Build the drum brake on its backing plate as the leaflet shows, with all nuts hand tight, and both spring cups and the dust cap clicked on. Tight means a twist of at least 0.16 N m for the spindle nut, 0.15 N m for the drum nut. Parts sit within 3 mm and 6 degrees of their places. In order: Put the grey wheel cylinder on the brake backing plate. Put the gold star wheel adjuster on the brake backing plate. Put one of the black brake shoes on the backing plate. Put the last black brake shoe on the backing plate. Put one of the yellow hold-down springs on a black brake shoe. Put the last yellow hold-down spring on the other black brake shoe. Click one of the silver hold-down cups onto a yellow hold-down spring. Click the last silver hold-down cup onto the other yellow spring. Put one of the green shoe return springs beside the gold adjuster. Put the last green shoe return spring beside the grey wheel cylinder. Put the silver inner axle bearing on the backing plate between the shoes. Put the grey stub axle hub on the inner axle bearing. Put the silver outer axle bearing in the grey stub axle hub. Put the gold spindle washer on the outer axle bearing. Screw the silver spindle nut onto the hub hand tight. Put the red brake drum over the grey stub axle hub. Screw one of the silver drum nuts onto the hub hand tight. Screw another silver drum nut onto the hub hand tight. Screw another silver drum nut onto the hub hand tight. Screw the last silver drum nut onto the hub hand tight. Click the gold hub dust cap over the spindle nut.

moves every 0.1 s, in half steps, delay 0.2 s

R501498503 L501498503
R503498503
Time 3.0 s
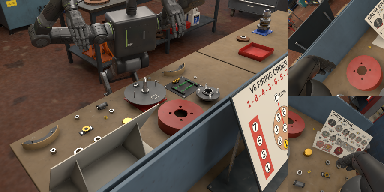C535 R432612526500600500543500410096t515488623i521606624m504606625r487607622l472604602e368618564 L531602527500600500457500590096t515512623i521394624m504394625r487393622l472396602e572585602

R507500505501500496500
R515500506503498493500
R522504509508498486500
R532506513512498481500
R538506517515498474500
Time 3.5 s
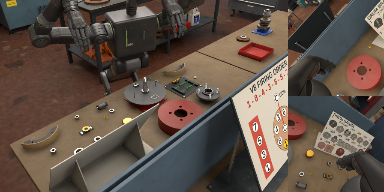C535 R434613526503600502544500410096t515488623i521606624m504606625r487607622l472604602e368618564 L531602527500600500457500590096t515512623i521394624m504394625r487393622l472396602e571584602

R547504523520498467500
R553502528524498460500
R558498534531498454500
R560490539539500451500
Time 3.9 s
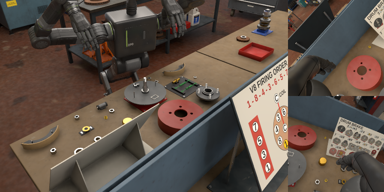C535 R443614530522597514545502411096t515488623i521606624m504606625r487607622l472604602e368620564 L531602527500600500457500590096t515512623i521394624m504394625r487393622l472396602e571584602

R563480542548502446500
R561468546555504442500
R555456546563506439500
R546442540575508437500
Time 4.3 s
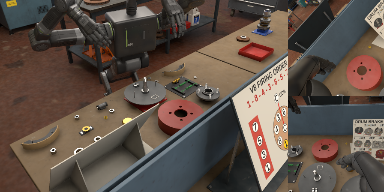C535 R456611539553576538547512413096t515488623i521606624m504606625r487607622l472604602e366624565 L531602527500600500457500590096t515512623i521394624m504394625r487393622l472396602e571584602

R535428531584510435500
R523416518594512432500
R506410500602514433500
R492406477613512433500
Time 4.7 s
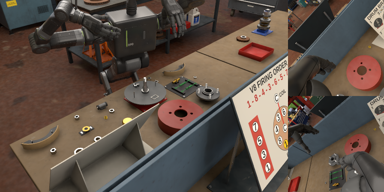C535 R466597546577520560552534422096t515488623i521606624m504606625r487607622l472604602e364629568 L531602527500600500457500590096t515512623i521394624m504394625r487393622l472396602e571584602

R474410453621512434500
R470432441624506442500e485514533 Le498500499
R495472464625488462500
R530508495626468477500
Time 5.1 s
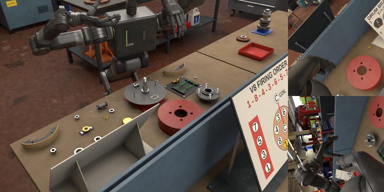C535 R463577540573443537568558455096t515488623i521606624m504606625r487607622l472604602e361635573 L531602527500600500457500590096t515512623i521394624m504394625r487393622l472396602e571584602

R549522513626456486500
R548514498627460484500
R540504471631470479500
R532500446631480475500
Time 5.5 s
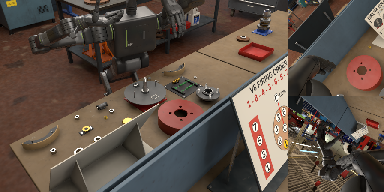C535 R467577535560421488579556524096t515488623i521606624m504606625r487607622l472604602e360635574 L531602527500600500457500590096t515512623i521394624m504394625r487393622l472396602e571585602

R521498425623492472500
R514500411614504472500
R508508409610510473500
R507520419605512475500
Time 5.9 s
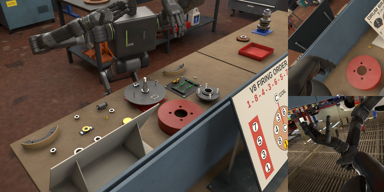C535 R472578521551447433580501560096t515488623i521606624m504606625r487607622l472604602e363633569 L531602527500600500457500590096t515512623i521394624m504394625r487393622l472396602e571585602

R509534430600514475500
R510546444600516477500e523480470
R508556458596518480500e523478475
R509562473593518483500e525476475
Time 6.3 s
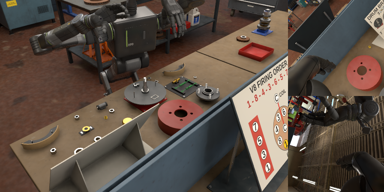C535 R474584505541493409580455540096t515488623i521606624m504606625r487607622l472604602e368630562 L531602527500600500457500590096t515512623i521394624m504394625r487393622l472396602e571584602

R508568486588520485500e523482475
R505564498582522490500e522478478
R503562510578524493500
R500560522572526497500
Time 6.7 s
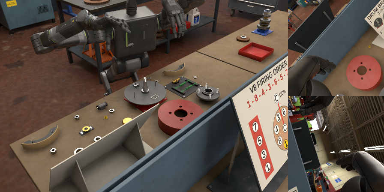C535 R475601498532552421574434486096t515488623i521606624m504606625r487607622l472604602e373625556 L531602527500600500457500590096t515512623i521394624m504394625r487393622l472396602e571585602

R497556529565528500500
R494552532559528502500
R490546535554526504500
R487540538549526507500
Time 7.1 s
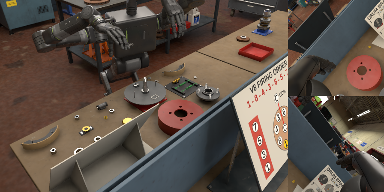C535 R474615503522584450566450444096t515488623i521606624m504606625r487607622l472604602e377621552 L531602527500600500457500590096t515512623i521394624m504394625r487393622l472396602e571585602

R487532538542524508500e518474492
R485526537538524509500
R486520535532522511500
R485518533528520511500
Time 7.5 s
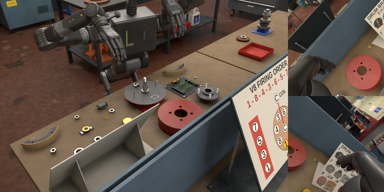C535 R471624511512597477555475421096t515488623i521606624m504606625r487607622l472604602e381617549 L531602527500600500457500590096t515512623i521394624m504394625r487393622l472396602e571585602

R489514528522516509500
R489510523517512507500
R490504520512510507500
R494502515509508506500
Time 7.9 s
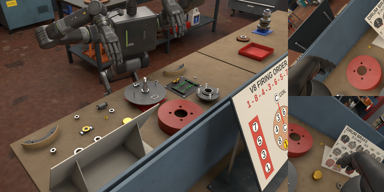C535 R468628517504600494545493411096t515488623i521606624m504606625r487607622l472604602e384614548 L531602527500600500457500590096t515512623i521394624m504394625r487393622l472396602e571584602

R498500510507506505500
R500500506
hold
hold
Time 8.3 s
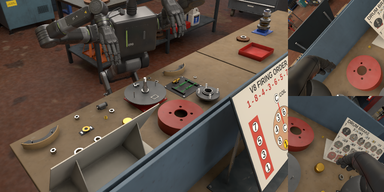C535 R467629520500600500541500409096t515488623i521606624m504606625r487607622l472604602e385613547 L531602527500600500457500590096t515512623i521394624m504394625r487393622l472396602e571584602

hold
hold
R502496505
R502494505
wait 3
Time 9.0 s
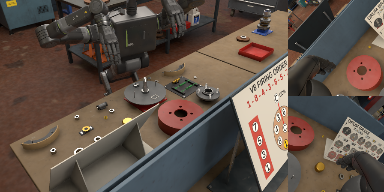C535 R467628520500600500541500409096t515488623i521606624m504606625r487607622l472604602e385613547 L531602527500600500457500590096t515512623i521394624m504394625r487393622l472396602e571584602

B500498501
B498492503
B495482506
B491470509
B489460512
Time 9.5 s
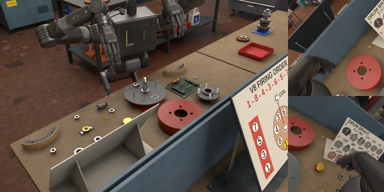C535 R466628520500600500541500409096t515488623i521606624m504606625r487607622l472604602e384613547 L531602527500600500457500590096t515512623i521394624m504394625r487393622l472396602e570584602

B487452515
B486445517
B485440519
B485440519
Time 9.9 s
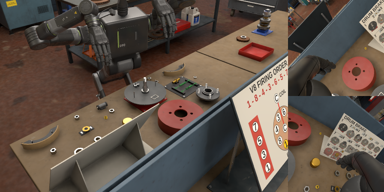C535 R454628517500600500544500410096t515488623i521606624m504606625r487607622l472604602e371613541 L518602526500600500454500589096t515512623i521394624m504394625r487393622l472396602e556584602

B484440519
B485444518
B486449517
B488455514
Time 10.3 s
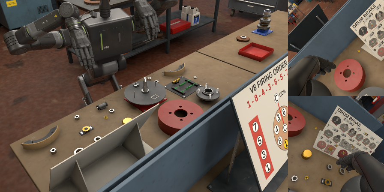C535 R435628510500600500549500413096t515488623i521606624m504606625r487607622l472604602e352613529 L499602522500600500449500586096t515512623i521394624m504394625r487393622l472396602e532584601

B491465511
B494475508
B496487505
hold
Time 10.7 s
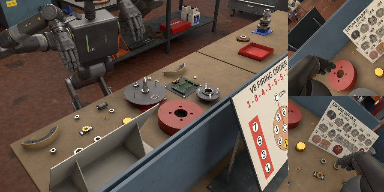C535 R421628504500600500553500415096t515488623i521606624m504606625r487607622l472604602e338612520 L484602520500600500445500584096t515512623i521394624m504394625r487393622l472396602e515585600

hold
hold
hold
hold
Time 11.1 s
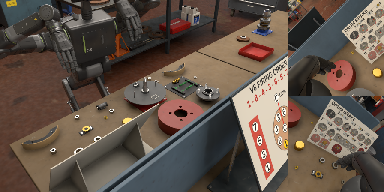C535 R420628504500600500553500415096t515488623i521606624m504606625r487607622l472604602e336612518 L483602520500600500444500583096t515512623i521394624m504394625r487393622l472396602e512585600

hold
hold
hold
hold
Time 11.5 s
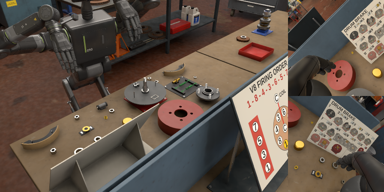C535 R419628503500600500553500415096t515488623i521606624m504606625r487607622l472604602e335613519 L482602519500600500445500583096t515512623i521394624m504394625r487393622l472396602e511584600

hold
hold
Lm500501500
Li498500500m500515500r500508501l500501501
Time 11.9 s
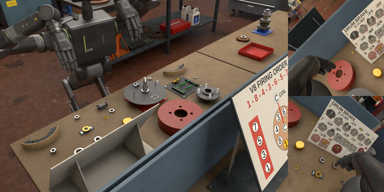C535 R420628504500600500553500415096t515488623i521606624m504606625r487607622l472604602e335613519 L483602519500600500445500583096t515512623i521394624m504394625r487393622l472396602e512584600

Li496500500m500547485r500538496l502520507
Li495500500m501554465r502563471l505552498
Lm502540454r502552451l507562471
Li498500500m502517465r502525452l505540452
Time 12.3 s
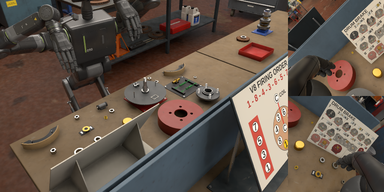C535 R420628504500600500553500415096t515488623i521606624m504606625r487607622l472604602e335613519 L483602519500600500445500583092t515512623i519394624m504416623r487408623l472401605e512584600

Lr501504474l502512464
Ll500499484
Lm500500499
L497506503500504500500t500495501i500505501r500500499l500500497
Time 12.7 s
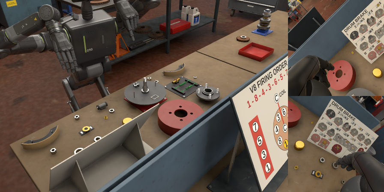C535 R420628504500600500553500415096t515488623i521606624m504606625r487607622l472604602e335613519 L483602519500600500444500583071t515512623i515395624m506456576r490460569l479462565e512584600

L490520503500512500500t500489502i500511502r500500499
L482540501500522500500t500488501i500512501
L474556500500532500500i500506500
L468568500500538500500i500504500
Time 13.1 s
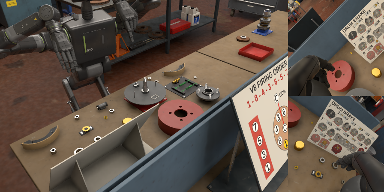C535 R420628504500600500553500415096t515488623i521606624m504606625r487607622l472604602e335613519 L482604519500600500447500585063t515507624i515401625m506457575r490460567l478461560e513585600

L466572499499540502500i500501500
L466572499499540502500t500495500i500507500m500500499r500500499l501499499e529544492
L466572499499540502500t500498500i500502500l501500500e526544493
L466572499500542500500t500494500i500504500
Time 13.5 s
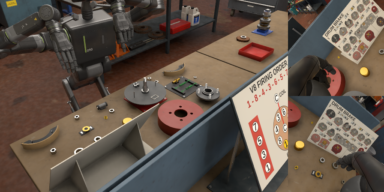C535 R420628504500600500553500415096t515488623i521606624m504606625r487607622l472604602e335613519 L476617519500600500469500595052t515499624i515408625m506457575r490460566l478461560e519593598

L466572499500542500500t499500500i500498500
L466572499500540500500t500501500m500500501
L468572500499540502500
L468570498499540502500
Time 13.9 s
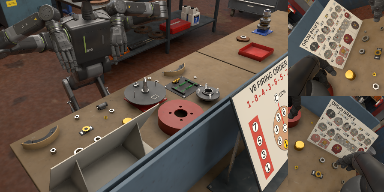C535 R420628504500600500553500415096t515488623i521606624m504606625r487607622l472604602e335613519 L469632518501600500498500600045t515494624i515412625m506457574r490460566l479461560e523603596

L467572497499540502500e508550486
L464572499500540500500
L464572499500540500500
L466574499500540500500
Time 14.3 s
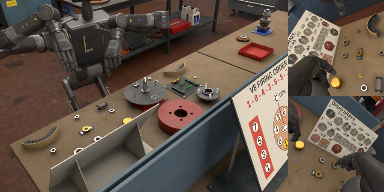C535 R420628504500600500553500415096t515488623i521606624m504606625r487607622l472604602e335613519 L462646517500600500525500597048t515496624i515410625m506457575r490460566l479461560e526613593

L466572499499540502500
L466572499499540502500
L466572499497542501500
L468572498498540499500e483552483
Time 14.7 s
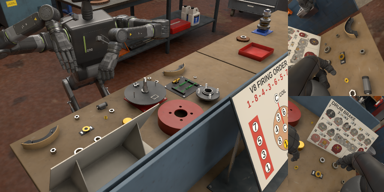C535 R420628504500600500553500415096t515488623i521606624m504606625r487607622l472604602e335613519 L455661516500600500551499586048t515496624i515410625m506457575r490460566l479461560e525624589

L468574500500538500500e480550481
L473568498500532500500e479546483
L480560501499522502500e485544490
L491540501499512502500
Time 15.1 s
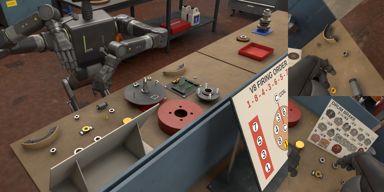C535 R420628504500600500553500415096t515488623i521606624m504606625r487607622l472604602e335612519 L448676515500600500573500569048t515496624i515410625m506457575r490460566l479461560e522635585

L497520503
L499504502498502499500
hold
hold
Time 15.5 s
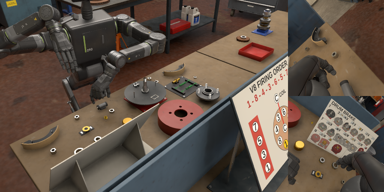C535 R420628504500600500553500415096t515488623i521606624m504606625r487607622l472604602e335612519 L445686515499600500580500560048t515496624i515410625m506457575r490460566l479461560e520642584

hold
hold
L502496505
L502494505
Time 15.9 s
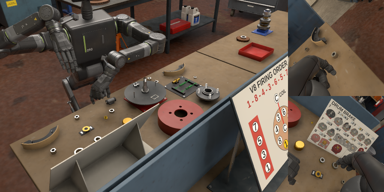C535 R420628504500600500553500415096t515488623i521606624m504606625r487607622l472604602e335612519 L445686515500600499580500560048t515496624i515410625m506457575r490460566l479461560e520642584

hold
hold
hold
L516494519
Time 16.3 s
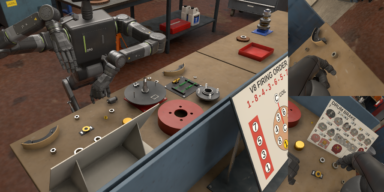C535 R420628504500600500553500415096t515488623i521606624m504606625r487607622l472604602e335612519 L445685515500600499580500560048t515496624i515410625m506457575r490460566l479461560e520641584

L533490537502502501500
L550484552502506501500
L554486558
L547500549500506500500
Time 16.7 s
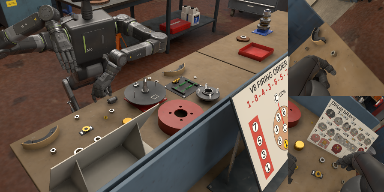C535 R420628503500600500553500415096t515488623i521606624m504606625r487607622l472604602e335612519 L448684518500600500580500560048t515496624i515410625m506457575r490460566l479461560e523641587

L530514532e527506530
L511514515
L504506506
hold
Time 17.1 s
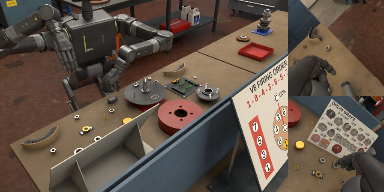C535 R420628504500600500553500415096t515488623i521606624m504606625r487607622l472604602e335612519 L457684527500600500582500557048t515496624i515410625m506457575r490460566l479461560e531643595

L501498503
hold
L499508502
L500528500
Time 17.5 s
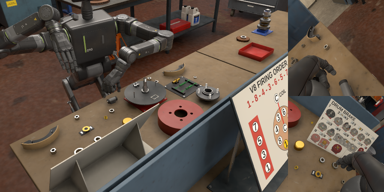C535 R420628504500600500553500415096t515488623i521606624m504606625r487607622l472604602e335613519 L457686528500600500582500557048t515496624i515410625m506457575r490460566l479461560e532643596

L500544500
L502548501
L501536503
hold
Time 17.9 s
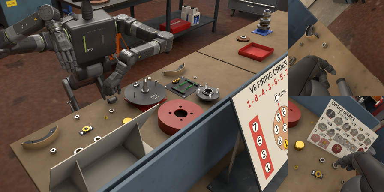C535 R420628504500600500553500415096t515488623i521606624m504606625r487607622l472604602e335613519 L457690527500600500582500557048t515496624i515410625m506457575r490460566l479461560e532645596

hold
hold
L501498503t500498500i500503500
Lt500495500i500505500
hold
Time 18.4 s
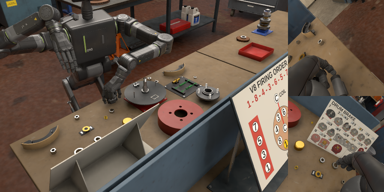C535 R420628504500600500553500415096t515488623i521606624m504606625r487607622l472604602e335613519 L457695527500600500582500557048t515496624i515410625m506457575r490460566l479461560e531648596

Lt500496500i500505500
Lt500496500i500505500
Lt500496500i500505500
Lt500496500i500499500
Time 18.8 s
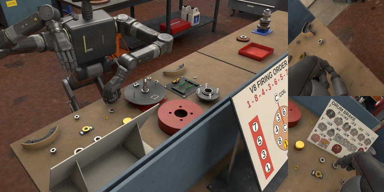C535 R420628504500600500553500415096t515488623i521606624m504606625r487607622l472604602e335613519 L458695527500600500582500557041t515492624i515415625m506457575r490460566l479461560e531648596

Lt500501500i500501500
Lt500495500i500507500m500500499l500499499
Lt500489499i500513499m500500497r500500497l500500498
Lt501486498i501515498l501500497
Lm500500497r500500497l501500497
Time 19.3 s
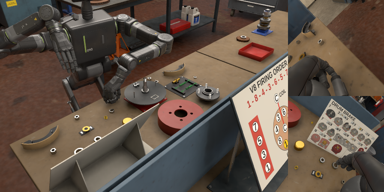C535 R420628504500600500553500415096t515488623i521606624m504606625r487607622l472604602e335613519 L458695527500600500582500557036t515489624i515419626m506456574r490460565l479461559e531648596

L499496502t501484498i502515498m500500497r500500497
L499486502i501515498m500500497r500500497l500500498
L499472502m500500497r500500497l500500498
L501452503m500500497r500500497l500500498
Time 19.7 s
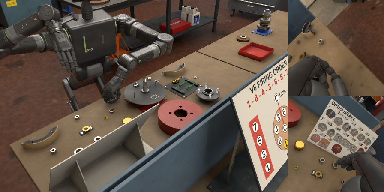C535 R420628504500600500553500415096t515488623i521606624m504606625r487607622l472604602e335613519 L457695527500600500582500557035t515488624i515420625m506456570r490460561l479461556e531648596

L501436503e502462494
L508414501m500500497r500499498l500499498e503450497
L520400499500498500500e504446500
L543400496m500500497e511452511
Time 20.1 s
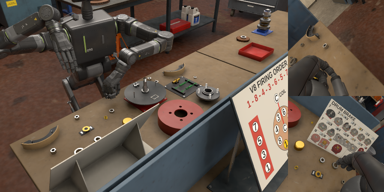C535 R420628504500600500553500415096t515488623i521606624m504606625r487607622l472604602e335613519 L458686527500600500582500557035t515488624i515420625m506456567r490460558l479461553e532644596

L562410495500496500500m500499498r499499499l500499499
L584422490500494500500
L592434491500494500500
L601450489500492500500r500498499l500499499
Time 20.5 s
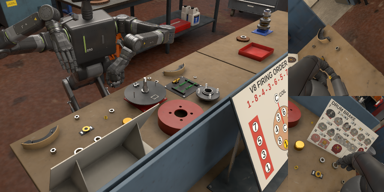C535 R420628504500600500553500415096t515488623i521606624m504606625r487607622l472604602e335613519 L467667526500600500581500558035t515488624i515420625m506456563r490459557l478459552e534634598

L604462488500492500500
L607484487501492498500
L608504487501494498500e514504523
L606528488500494500500e513512520
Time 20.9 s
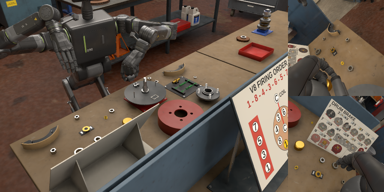C535 R420628504500600500553500415096t515488623i521606624m504606625r487607622l472604602e335613519 L487658523500600500578500563036t515488624i515420625m506455563r490457556l478458551e538631603

L601540489500492500500
L585556491
L564568496498496499500
L538566498
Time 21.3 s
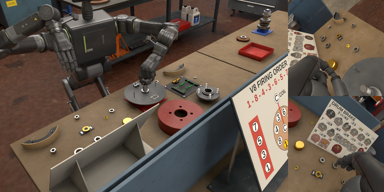C535 R420628504500600500553500415096t515488623i521606624m504606625r487607622l472604602e335613519 L505663521500600500575500566036t515488624i515420625m506455563r490457556l478458551e540634608

L515552500499498497500
L504528501t500484498i502515498
hold
hold
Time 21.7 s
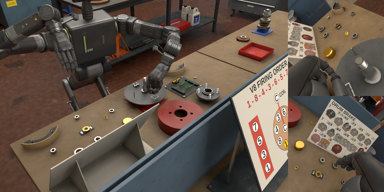C535 R420628504500600500553500415096t515488623i521606624m504606625r487607622l472604602e335613519 L515677520500600500574500567036t515488624i515420625m506455563r490457556l478458551e541641609

L499496502
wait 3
L497496501
hold
hold
